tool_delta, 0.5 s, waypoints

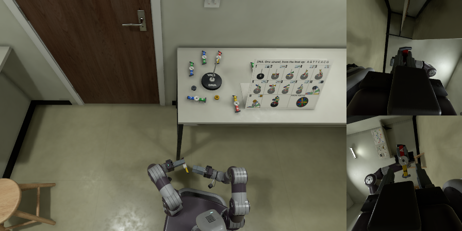R 157 1487 392, -95 4 30, 4 100 -2, 60. L 78 1488 443, 94 -2 34, -3 -100 1, 13. Base. Camera 1909, 1 88 48, 100 -1 0

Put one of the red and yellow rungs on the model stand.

R501497558500503498500 L500500500500499500487 B500500500
